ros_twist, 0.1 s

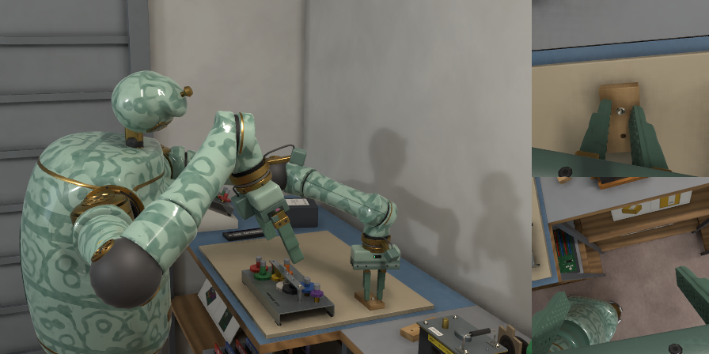R 399 -293 316, 39 14 -91, 34 -94 0, 110. L 636 96 42, 0 0 -100, -100 -4 0, 20. Base. Camera 363 -1293 680, 1 97 -24, 100 -1 0

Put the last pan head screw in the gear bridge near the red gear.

right_twist: {linear: {x: 0.000, y: 0.000, z: 0.000}, angular: {x: 0.00, y: 0.00, z: 0.00}}
right_gripper: {position: 0.110}
left_twist: {linear: {x: -0.002, y: -0.004, z: -0.008}, angular: {x: 0.00, y: 0.00, z: 0.00}}
left_gripper: {position: 0.020}
cmd_vel: {linear: {x: 0.000, y: 0.000}, angular: {z: 0.00}}
